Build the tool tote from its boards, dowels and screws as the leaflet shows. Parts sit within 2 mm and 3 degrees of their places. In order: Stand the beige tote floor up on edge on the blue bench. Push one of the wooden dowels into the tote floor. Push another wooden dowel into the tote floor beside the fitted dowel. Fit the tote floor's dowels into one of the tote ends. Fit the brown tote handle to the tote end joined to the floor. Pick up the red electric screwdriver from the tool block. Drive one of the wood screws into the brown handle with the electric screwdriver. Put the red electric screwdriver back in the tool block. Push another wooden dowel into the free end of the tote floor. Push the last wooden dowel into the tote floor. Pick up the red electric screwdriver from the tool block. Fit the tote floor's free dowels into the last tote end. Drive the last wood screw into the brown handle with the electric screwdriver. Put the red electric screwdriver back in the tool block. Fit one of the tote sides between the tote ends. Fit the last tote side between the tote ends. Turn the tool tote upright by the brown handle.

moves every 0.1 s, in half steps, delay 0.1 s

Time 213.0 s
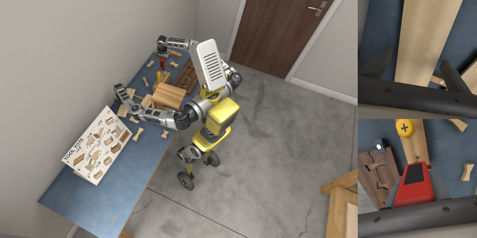C558 R479816572500600501408500539042e548757550 L406863504500600499598500482089e446793447

hold
L498500499503500499460
L500500500503500499460
L500500500500500500460
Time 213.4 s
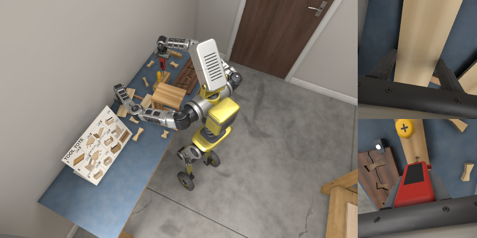C558 R479816572500600501408500539042e548756550 L406863504500600501598500482072e446793446

L500500500500500500490
L500498500500500500490
L501498498500500500490
hold
L498500499
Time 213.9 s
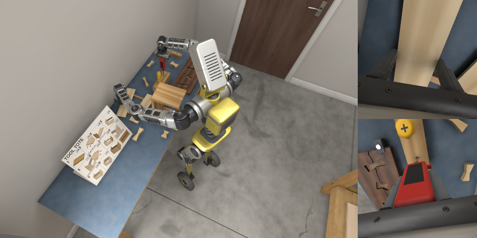C558 R479816572500600501408500538042e548756550 L406863504500600500598500482071e446793446

hold
hold
hold
R501518498 L503474499
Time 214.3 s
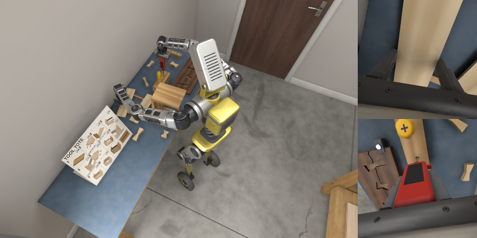C558 R479816572500600501408500538042e548756550 L406863504500600500598500482071e446793446

R501540498 L506450496
R501548498 L518440484
R499542497 L533440471
R499534497 L542440459
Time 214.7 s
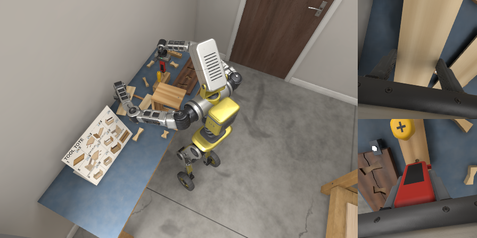C558 R479825572500600501408500538042e548761551 L410851501500600500598500482071e442789436

R499526497497500501528 L549442454
R499514497 L551442453
L551442455
R500500500500500500500 L550442456498502499500
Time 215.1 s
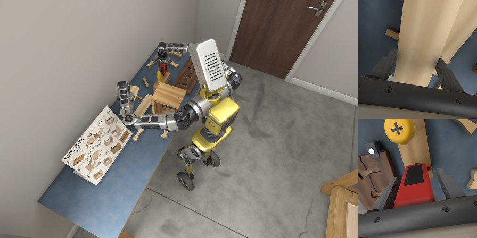C558 R479829571500600500408500538070e547763551 L420838491499600500598501482071e439784421

L552442455
L552442455501502498500
R502494501 L551442455
R501464503 L551442455
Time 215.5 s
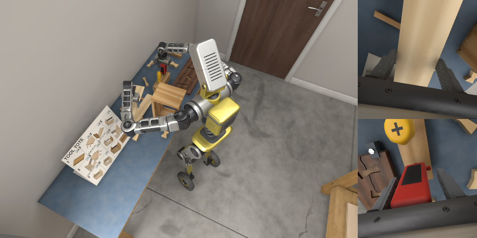C558 R479829572500600500408500538070e548763551 L432826481499600501598501480071e439780409

R499434502 L547446457
R500420500 L529466473
R501420498 L510488493
R500420500
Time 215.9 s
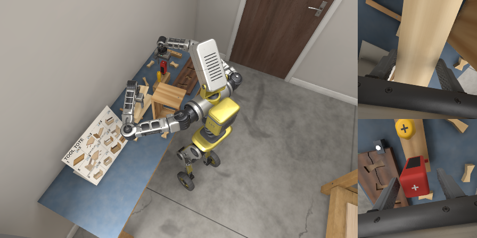C558 R479812572500600500408500538070e548756550 L438818475500600500598500480071e440777404

R504424500500504500500 L499500502
R521444496500516500500
R540466494500530500500
R557484490500540500500e567458532
